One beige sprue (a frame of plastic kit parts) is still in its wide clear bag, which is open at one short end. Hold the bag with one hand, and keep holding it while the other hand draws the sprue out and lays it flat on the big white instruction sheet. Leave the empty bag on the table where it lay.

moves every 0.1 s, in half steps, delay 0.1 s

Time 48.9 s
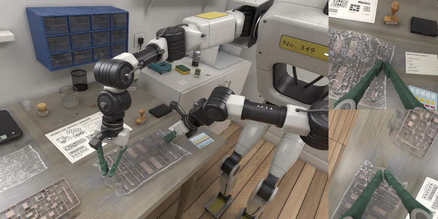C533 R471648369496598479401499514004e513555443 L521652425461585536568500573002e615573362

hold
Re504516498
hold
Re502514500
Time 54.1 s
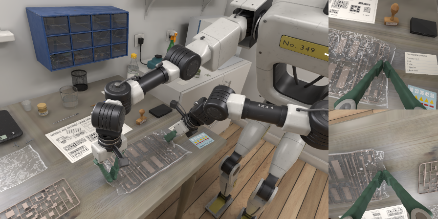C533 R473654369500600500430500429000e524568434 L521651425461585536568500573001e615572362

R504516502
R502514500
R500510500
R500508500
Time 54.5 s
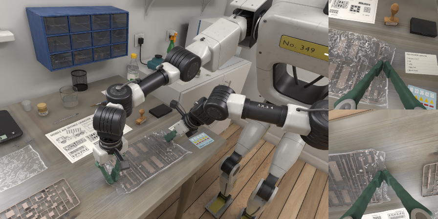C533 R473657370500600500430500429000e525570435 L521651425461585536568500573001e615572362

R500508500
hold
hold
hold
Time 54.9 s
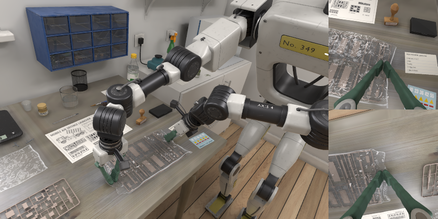C533 R473658370500600500430500429000e525570434 L521651425461585536568500573002e615572362

hold
hold
hold
hold
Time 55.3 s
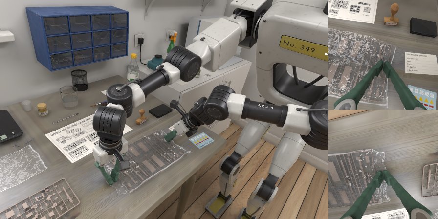C533 R473658370500600500430500429000e525570434 L521651425461585536568500573001e615572362

hold
hold
hold
hold
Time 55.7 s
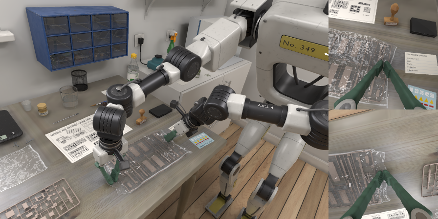C533 R473658370500600500430500429000e525570434 L521651425461585536568500573001e615572362

hold
hold
hold
hold
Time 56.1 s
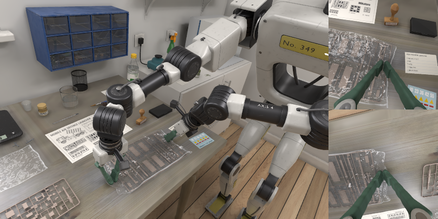C533 R473658370500600500430500429000e525570434 L521651425461585536568500573002e615572362

hold
hold
hold
hold
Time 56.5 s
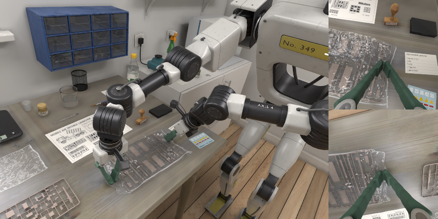C533 R473658370500600500430500429000e525570434 L521651425461585536568500573002e615572362

hold
hold
hold
hold
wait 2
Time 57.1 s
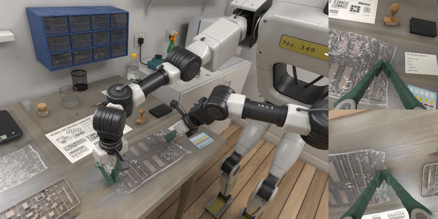C533 R473658370500600500430500429000e525570434 L521651425461585536568500573002e615572362

hold
hold
hold
hold
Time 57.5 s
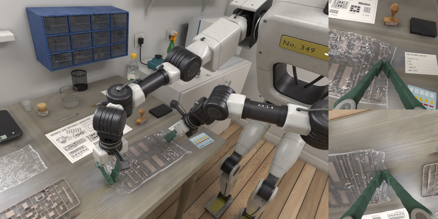C533 R473658370500600500430500429000e525570434 L521651425461585536568500573001e615572362

hold
hold
hold
hold
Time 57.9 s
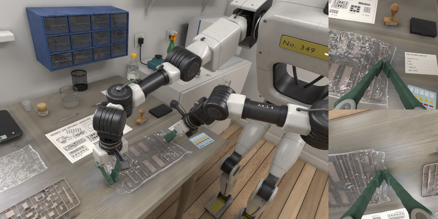C533 R473658370500600500430500429000e525570434 L521651425461585536568500573001e615572362

hold
hold
hold
hold
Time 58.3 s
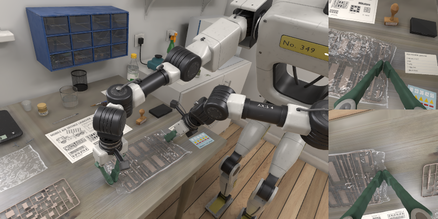C533 R473658370500600500430500429000e525570434 L521651425461585536568500573002e615572362

hold
hold
hold
hold
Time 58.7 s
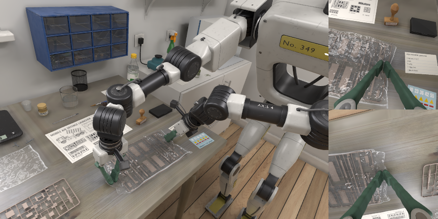C533 R473658370500600500430500429000e525570434 L521651425461585536568500573002e615572362

hold
hold
hold
hold
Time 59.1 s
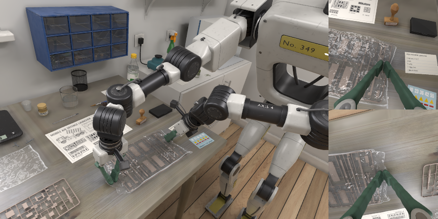C533 R473658370500600500430500429000e525570434 L521651425461585536568500573002e615572362

hold
hold
hold
hold
hold
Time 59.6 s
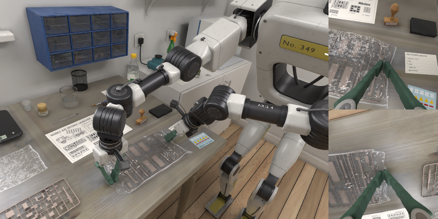C533 R473658370500600500430500429000e525570434 L521651425461585536568500573002e615572362

hold
hold
hold
hold
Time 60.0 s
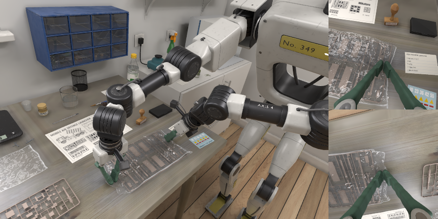C533 R473658370500600500430500429000e525570434 L521651425461585536568500573002e615572362

hold
hold
hold
hold
